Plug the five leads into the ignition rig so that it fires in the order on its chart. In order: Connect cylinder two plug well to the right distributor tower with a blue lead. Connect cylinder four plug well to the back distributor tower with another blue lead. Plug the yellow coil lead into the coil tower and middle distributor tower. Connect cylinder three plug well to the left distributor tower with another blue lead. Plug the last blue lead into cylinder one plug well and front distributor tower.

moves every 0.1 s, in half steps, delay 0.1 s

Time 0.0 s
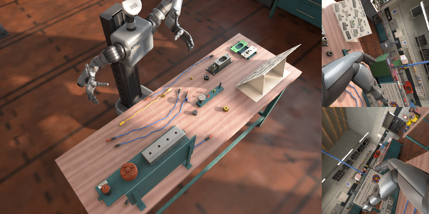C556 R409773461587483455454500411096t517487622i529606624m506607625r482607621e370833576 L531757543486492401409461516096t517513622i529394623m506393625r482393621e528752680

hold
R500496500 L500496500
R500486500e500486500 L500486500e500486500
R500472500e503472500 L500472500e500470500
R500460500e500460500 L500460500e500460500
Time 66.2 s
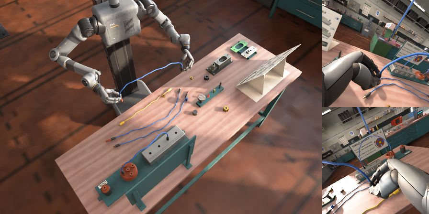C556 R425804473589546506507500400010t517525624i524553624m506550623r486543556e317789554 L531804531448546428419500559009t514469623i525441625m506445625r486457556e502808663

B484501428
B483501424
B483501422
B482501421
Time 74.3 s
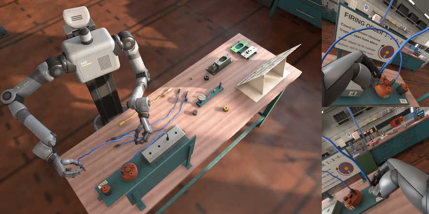C556 R388803356588545512513500401009t516525624i524552624m506549623r486543556e288765445 L461804395445545430422502563009t513469624i524442624m506445624r486457556e462818529

R489500447500496500500t502517496i499492496m500490494 L452506415501500498500e526468426
R488500448500496500500 L471514416501502498500e524464428
R491500453 L496518424e516466438
R493498460499498502500 L515520436e512468447
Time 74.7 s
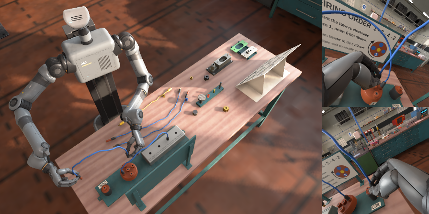C556 R386803344588545514516500401010t516525624i524552623m506549623r486543556e296775441 L452806376445546431423503564009t513469624i524442624m506445624r486457556e468811513

R495500467 L520518447e515468456
R494498471500498500500 L521516456e511470464
R494500477 L521512465e504476472
R496500480 L514510473e502482478
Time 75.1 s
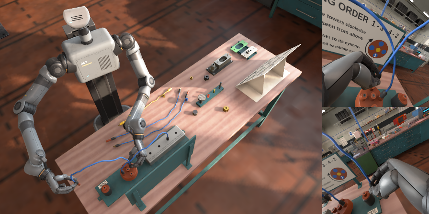C556 R385803336588545516518500402010t516524624i524552623m506549623r486543556e302777436 L456810364444546431423503564009t513469624i524442624m506445624r486457556e471804503

R497500489 L508506486t503481494i500507498m500513492e502490488
R499498498500500500500 Lt503483495i500506498m500512493e501496496
hold
L499498502498500499500
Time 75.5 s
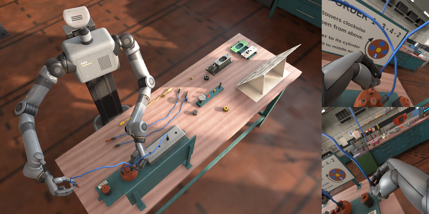C556 R384804334588545516518500402010t516524624i524552623m506549623r486543556e305778434 L458811361444546431423502564009t514469624i524442625m506446624r486457556e471802499

hold
hold
hold
hold
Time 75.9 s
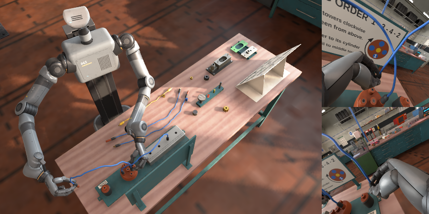C556 R384804334588545516518500402010t516524624i524552623m506549623r486543556e305778434 L458811361444545430423503564009t514469624i524442625m506446624r486457556e471802499

hold
hold
hold
hold
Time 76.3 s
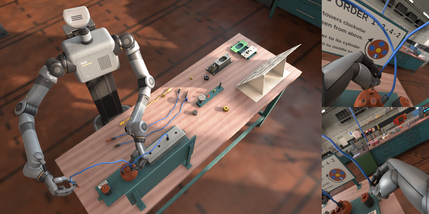C556 R384803334588545516518500402010t516524624i524552623m506549623r486543556e305778434 L458811361444545430423503564009t514469624i524442625m506446624r486457556e471802499

hold
L497506497501500496500
L492514493502500494500
L488520492502500492500
L488524492502500492500
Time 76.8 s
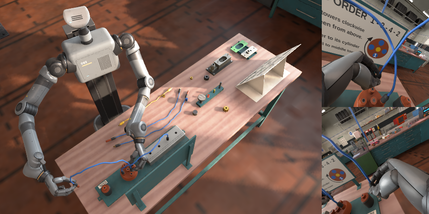C556 R384803334588546516518500402010t516524624i524552623m506549623r486543556e305778434 L457813360445547431423504564009t514469624i524442625m506446624r486457556e470802499

L493528496
L498530499
L499524502
L499516502
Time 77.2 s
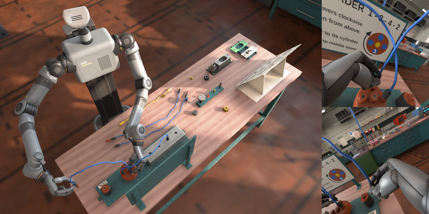C556 R384803334588545516518500402010t516524624i524552623m506549623r486543556e305778434 L455819359447550431423506564009t514469624i524442625m506446624r486457556e466803497

L500512500
L500510500
L499506502
L500508500t503481494i500508497m500513492
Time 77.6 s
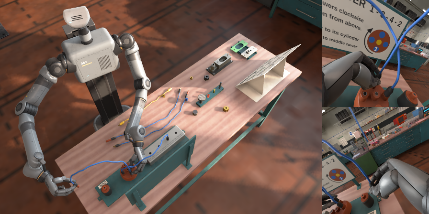C556 R384803334588546516518500402010t516524624i524552623m506549623r486543556e305778434 L455821359447549431423506564009t514469624i524442625m506446624r486457556e465803498

Lt503482495i500507498m500512493
Lt503480493i499508497m500513492
Lt503477492i499509496m500514491
Lt504476492i499510496
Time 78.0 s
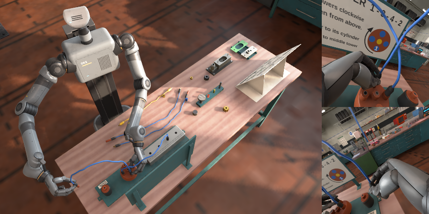C556 R384803334588545516518500402010t516524624i524552623m506549623r486543556e305778434 L455822359447549431423506564009t514469624i524442625m506446624r486457556e464803498

Lt504477492m500515491
L500502500
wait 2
L500506500
L500510500
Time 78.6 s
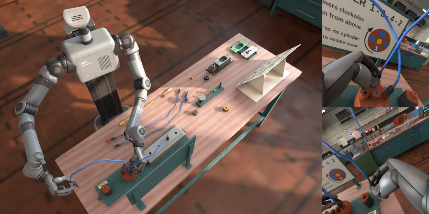C556 R384803334588545516518500402010t516524624i524552623m506549623r486543556e305778434 L455822359447549431423506564009t514469624i524442624m506445624r486457556e464803498

L500512500
L500516500
L500518500
L500518500
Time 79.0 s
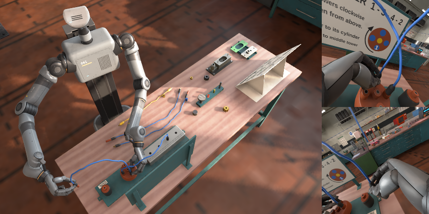C556 R384803335588545516518500402010t516524624i524552623m506549623r486543556e305778434 L455824360447549431423507564008t515469624i524442624m506445624r486457556e463804498

hold
hold
hold
hold
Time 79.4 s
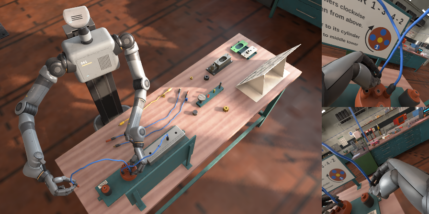C556 R384803335588545516518500402010t516524624i524552623m506549623r486543556e305778434 L455824360447549431423507564008t515469624i524442624m506445624r486457556e463804498

hold
R507502512 L498506499t502483495i500508498m500512494
R512504529 L498502499t500494499i500503499m500504498e506498500
R517504543500502500500t503517496 Lt500501500i500499500m500499500e506498500
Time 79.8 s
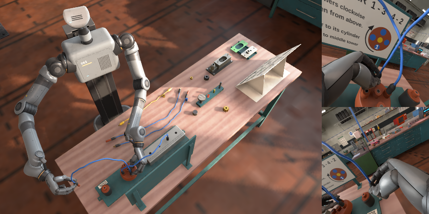C556 R385803337588546516518500402010t516524624i524552623m506549623r486543556e304778435 L455824360447549431423506564009t515469624i525442625m506445624r486457556e463804498

R521504554 L501500498t500501500
R524506566500504500500 Lt500502500i500498500m500498500
R529506569500504500500 L500500500t500502500i500498500m500497500
R532504566500502500500 L505498506t501505500i501495500m500492500r500501502
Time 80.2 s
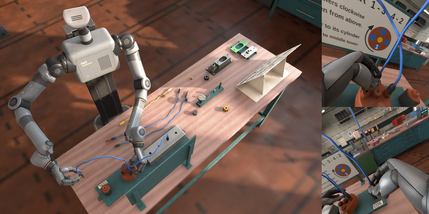C556 R390805349588546513515500401010t517524624i524552623m506549623r486543556e295774441 L455824359447550431423506564013t514471624i525440625m506444624r486457556e464803498

R532504560500502500500e478468512 L508498509t502506500i501493500m500489501r500501505
R536506561e488526528 L510496515t502503500i501494500r500501505
R546508568501502498500 L510492524m500495500r500501505
R552508570501504498500t502519495i499491496m500490493 L506486535t501499500r500501505
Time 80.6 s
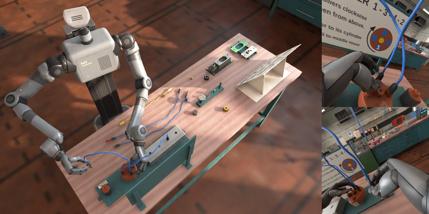C556 R398806363588546512514500401010t517524624i524552623m506549623r486543556e290771445 L457824362447550431423506564027t516476624i525433625m506433625r487458561e466804500

R558504565498504499500t502522494i499490495m500488492 L492480554i500499500r500501504
R563504563498504499500t502524493i499488495 L481474570r500501503
R566506559498504499500m500487492 L484472581500498500500e520528573
R568508558498504499500t501520495i499491496m500489493 L499474587500496500500e523522578
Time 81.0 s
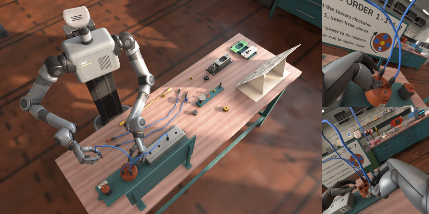C556 R411807378589545509511499401009t517524624i524552623m506549623r486543556e296794456 L455819375447550431423506563027t517475624i525431625m506432624r487460566e470809510

R571508555500504500500t501517496i499492497m500490494 L525478591499494502500e525516583
R574506553500504500500 L549480588499490504500e529510586
R577506550498504499500 L562484585499490504500
R579506544 L567486583499490502500
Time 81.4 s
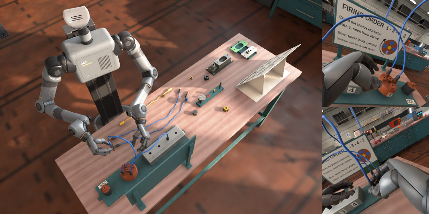C556 R426808389589545506507498400010t517524624i524552624m506549623r486543556e310809464 L462814395451549427419506558027t517475624i525431625m506432624r487460566e475813528

R578508538499504502500 L568486581499490502500
R580508534e577528515 L568486581499490504500e522486582
R582510527500504500500e576520510 L568486581501488504500e521480584
R583510516 L568486581501488502500e515476582
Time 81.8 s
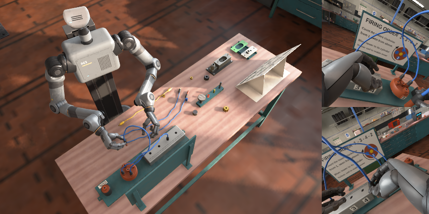C556 R444810397589545503504498400010t517524624i524552624m506549623r486543556e327818468 L477811413456547424414504551027t517475624i525431625m506432624r487460566e480812547

R574512505498502499500 L568486581499490502500e511472583
R562514494498502499500t502519495i499491496m500490493e554500487 L568486581499490502500e507468581
R553516483500502500500t501518496i499492497m500491494e540492470 L566486580499488502500e503466580
R547514474i499492496e536488465 L564486578499488502500
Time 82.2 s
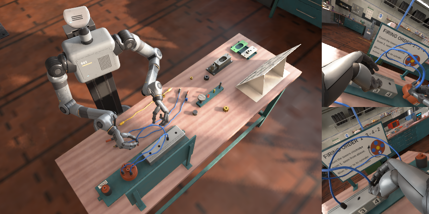C556 R460812398589545501503497400010t517524624i524552624m506549623r486543556e342819468 L492808431462547420410503544027t517475624i525431625m506432624r487460566e483806566

R540514470t502521495i499490496m500489493e528486462 L565486576499490504500
R535514473500502500500t502523493i499490495m500488492e523486465 L561488575499490502500
R530512476t503525493i499489495e521486473 L553490566499490502500
R525508480t502521495i499491496m500489493e518486476 L545490553499492502500
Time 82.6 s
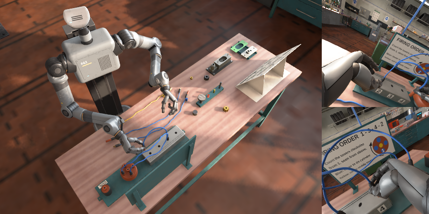C556 R469816392589546500502497400009t516524624i524552623m506549623r486543556e349816460 L506805448468546417407501537027t517475624i525431625m506432624r487460566e482796583

R517508484t502517496i499493497m500491494e511488478 L534492539499494502500
R512506489e505492483 L523496528
R506502493e503496490 L511498514500498500500
hold
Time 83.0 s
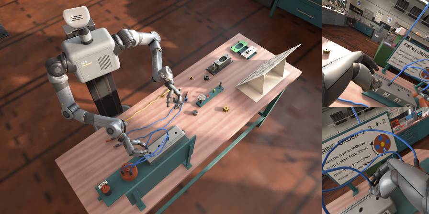C556 R473817389589545500502497400010t516524624i524552624m506549623r486543556e352814455 L513803455470545416406500534027t517475624i525431625m506432624r487460566e481790590

hold
hold
hold
R506504502498500499500
R513508504
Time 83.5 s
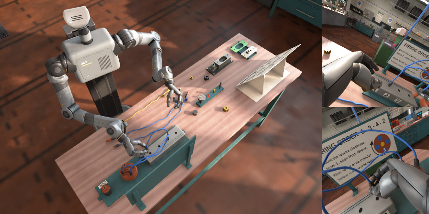C556 R473817389589545500502497400010t516524624i524552624m506549623r486543556e352814454 L513803455470545416406500533027t517475624i525431625m506432624r487460566e480790591

R515512505498500499500e513500504
R514514502e509498498
R508514502e502498494
R502514501e498498493
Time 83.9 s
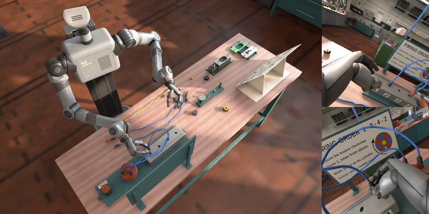C556 R476820389589545500502496400010t516524624i524552624m506549623r486543556e354814455 L513803456470545416406500533027t517475624i525431625m506432624r487460566e480790591

R498512499e497498497
R500508500
R500506500
R500504500
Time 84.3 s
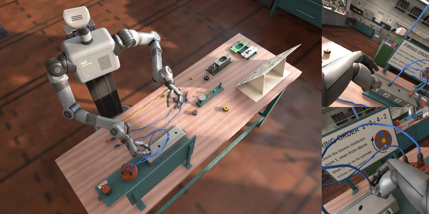C556 R476822389589545500502496400010t516524624i524552624m506549623r486543556e354813455 L513803455470545416406500533027t517475624i525431625m506432624r487460566e480790591

hold
hold
hold
R500504500e497500497
R500510500e495498494
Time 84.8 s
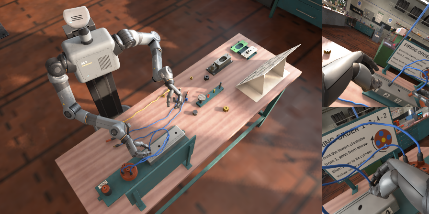C556 R476823389589545500502496400010t516524624i524552624m506549623r486543556e354813455 L513803455470545416406500533027t517475624i525431625m506432624r487460566e480790591

R500512500e495496494
R498514499e495498494
R498514499e498500499
R500516500t502519495i499491496e501502504
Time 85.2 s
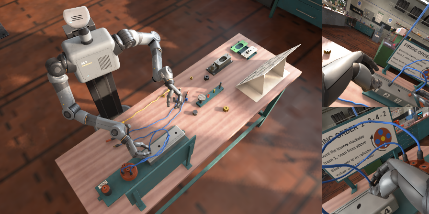C556 R476825389589545500502496400010t517524624i524552624m506549623r486543556e353813454 L513803455470545416406500533027t517475624i525431625m506432624r487460566e480790591

R500516500t502521494i499490495m500489493e502502507
R500514500t502524493i499489495e502504507
R500512500499500502500t503525493m500488493e501502504
Ri499489495e501502502
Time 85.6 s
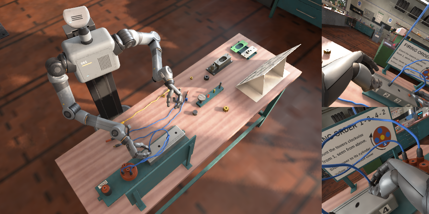C556 R476827389589545500502496400009t517524624i524551623m506549623r486543556e354813454 L513803456470545416406500533027t517475624i525431625m506432624r487460566e480790591

Rm500488492
hold
Rt501519495i499491496m500491494
R500506500t500506499i500497499m500497498
R500502500t500499500i500501500m500501500
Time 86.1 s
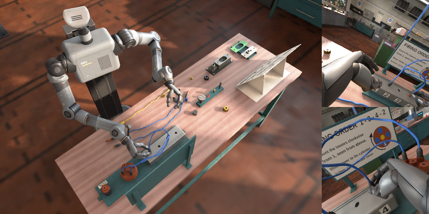C556 R476827389589545500502495400010t517524624i524552623m506549623r486543556e354813455 L513803456470545416406500533027t517475624i525431625m506432624r487460566e480790591

R500500500t500499500i500501500m500501500
Rt500498500i500502500m500502500
Rt500498500i500502500m500503501
R500498500t500496499i501508500m500508500r500499502
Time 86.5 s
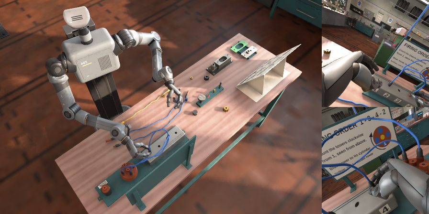C556 R476827389589545500502496400014t517522624i524554624m506551623r486543556e354813454 L513803455470545416406500533027t517475624i525431625m506432624r487460566e480790591

R502494501t500498499i501510500m500513501r500499505
R501490502t500502500i501509501m500512501r500499505
R503488505t500506500r500499505
R503486505t500507500m500503501r500499505
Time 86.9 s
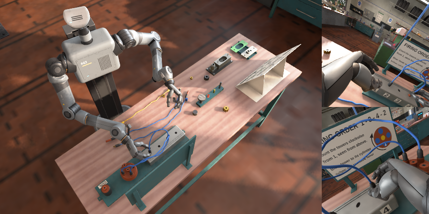C556 R477826390589545500502495400027t517521624i525564624m506564624r487542561e354813454 L513803455470545416406500533027t517475624i525431625m506432624r487460566e480790591

R503488505i500501500r500499505
R503492503t500503500i500501500
R502494501
hold
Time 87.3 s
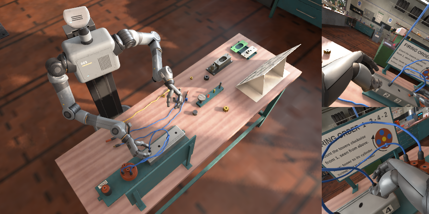C556 R477824391589545500502496400022t517527624i525566625m506566625r487540566e354813454 L513803456470545416406500533027t517475624i525431625m506432624r487460566e480790591

R500500500
hold
Rt500502500i500498500m500497500
Rt500505500i500495500m500495500
Rm500495500
Rt499500500i500495500m500495500
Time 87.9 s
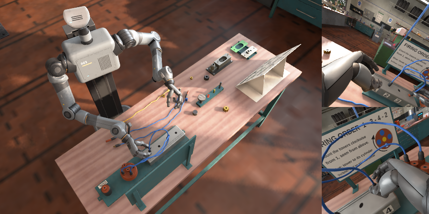C556 R477824391589545500502496400018t517529624i525564625m506563625r487540567e354813454 L513803455470545416406500533027t517475624i525431625m506432624r487460566e480790591

R498502499i500495500m500495500
Rt500499500i500495500m500495500
Ri500495500m500495500
R500500500i500495500m500500499
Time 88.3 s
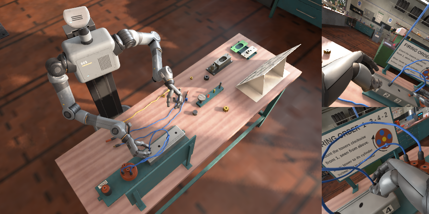C556 R477824391589545500502496400012t517529624i524558625m506557625r487540567e354813454 L513803455470545416406500533027t517475624i525431625m506432624r487460566e480790591

Rt500503499i500498500m500499499
Rt501514496i500495498m500494497r500500499
Rt502524492i499491495m500488495r500500497
Rt502520494i499493497m500490496
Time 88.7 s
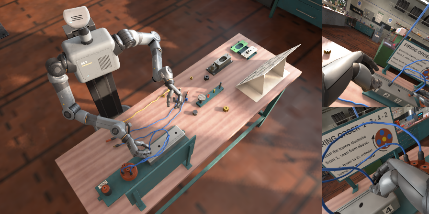C556 R477824391589545500502495400007t517531623i524552624m506556625r487540566e354813454 L513803456470545416406500533027t517475624i525431625m506432624r487460566e480790591

Rt502520493m500489495r500500497
Rt502521493i499492497m500488495r500500497
R500502500t502522492r500500497
Rm500487494r500500497
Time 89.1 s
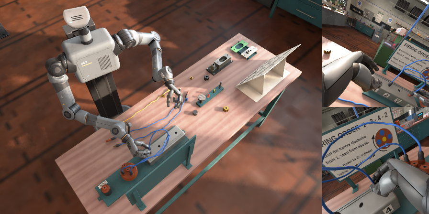C556 R477824391589546500502495400005t517532623i524552624m506556625r487540562e354813454 L513803456470545416406500533027t517475624i525431625m506432624r487460566e480790591

Ri499491496r500500497
R500504500
Rt502525491i499490496m500486493r500501498
R500508500t503528489i499488495m500484492
R501514498t503531487i499487494m500483491r500501499e499500502
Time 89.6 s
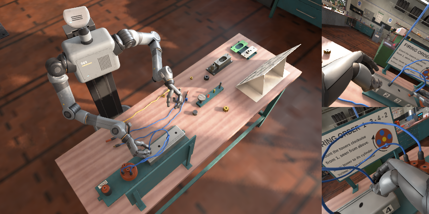C556 R477824391589545499502495400005t518532623i524552624m506556625r487541558e354813454 L513803456470545416406500533027t517475624i525431625m506432624r487460566e480790591

R501520498i499486494m500482491r500501499e501500502
R501526498r500501499e502502507
R501528498r500501499e501502504
R501528498e500502500
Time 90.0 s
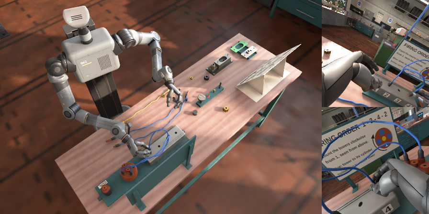C556 R477825391589545500502495400004t518533623i524551624m506556625r487542557e354813454 L513803456470545416406500533027t517475624i525431625m506432624r487460566e480790591

R501528496e499500498
R501526496e501498498
R499530496e501500502
R501534496501502502500e503504505 L504504495502500501500
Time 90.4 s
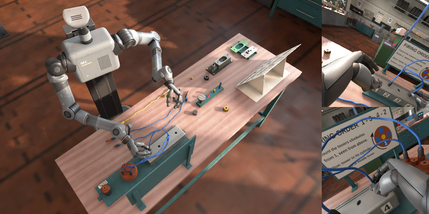C556 R477827391590544500502495400004t518533623i524551624m506556625r486543556e354813453 L512803456470545416406500533027t517475624i525431625m506432624r487460566e480790591

Re504504507 L504504495
hold
R502534494
hold
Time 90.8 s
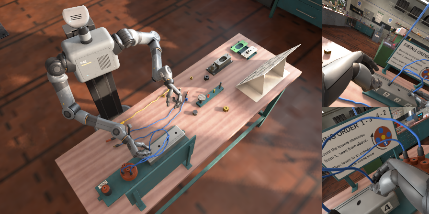C556 R477828391590544499502494400004t518533623i524552624m506556625r486543556e354813454 L512803456470545416406500533027t517475624i525431625m506432624r487460566e481790591

R500532494t502531488
R500524494t501522492i499493496m500489494r500499502 L504504493
R502514494t499505498i501509501m500503498r500499505 L501504490500502500500
R502508494t498493500i501512501m500511500r500497507 L499502489500504500500
R500502494t498492500i502517501m500512500r500498507 L498502491500504500500
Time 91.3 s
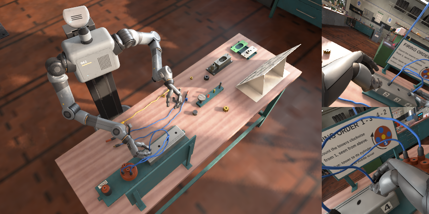C556 R477828391589545499502495400008t518532623i524556624m506558624r487542560e354813453 L512803455470545416406500534027t517475624i525431625m506432624r487460566e481790591

R500498494t498491501i501511500m500510501r500499505 L497502491500504500500
Rt498494500i500505500m500504500r500500503 L494500492500506500500
R491496502t499497500 L493500494500506500500
R482494503t500501500 L493500494500506500500
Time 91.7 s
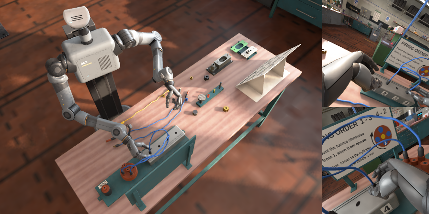C556 R477828390589545499501495400029t516523624i526569625m506569625r487540566e354812452 L511803453466545418407500538027t517475624i525431625m506432624r487460566e483788590

R474494503 L492500491500506500500
R467492505 L490500491500506500500
R457488518t500501500 L490500491500508500500
R447480532e438504506 L490500491500508500500
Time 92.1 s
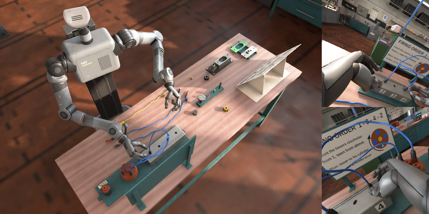C556 R471826391589545499501495400028t517524624i525569625m506569625r487540566e348813453 L509803452462545419409500542027t517475624i525431625m506432624r487460566e485787589

R437474544e426502511 L490500491500508500500
R430472546e421498518 L490500491500508500500
R420470530e415488512 L491500489500508500500
R411468511502498499500e409476504 L491502489500506500500
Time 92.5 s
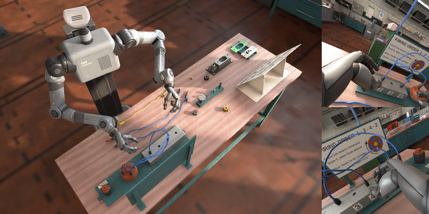C556 R456820400589545499501495400028t517524624i525569625m506569625r487540566e332813456 L507803449457545422412500548027t517475624i525431625m506432624r487460566e488784588

R407468491502496499500 L490502491500506500500
R404470478502496501500 L490500491500506500500
R402472473502498501500 L492500491502506501500
R404476473502498499500e412438503 L494500492500506500500
